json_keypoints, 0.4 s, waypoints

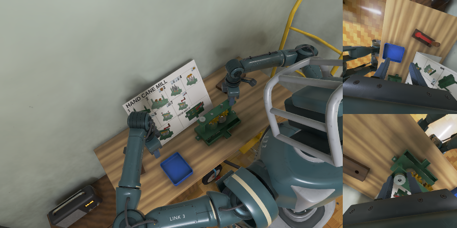R 436 -124 153, 0 -1 -100, -81 58 0, 38. L 399 330 256, 0 0 -100, 100 3 0, 52. Base. Camera -23 404 1053, 53 -23 -82, -57 -81 -14
{"right": {"points": [436.1, -123.2, 273.0, 459.7, -140.8, 153.1, 412.8, -107.0, 152.9]}, "left": {"points": [399.2, 329.4, 376.0, 434.7, 330.8, 255.9, 362.7, 328.8, 256.2]}, "base": [0.0, 0.0, 0.000]}

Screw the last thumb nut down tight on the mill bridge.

{"right": {"points": [436.3, -123.3, 273.2, 444.8, -129.6, 153.2, 428.3, -118.2, 153.2]}, "left": {"points": [399.1, 329.8, 376.1, 434.6, 331.1, 256.0, 362.7, 329.1, 256.2]}}
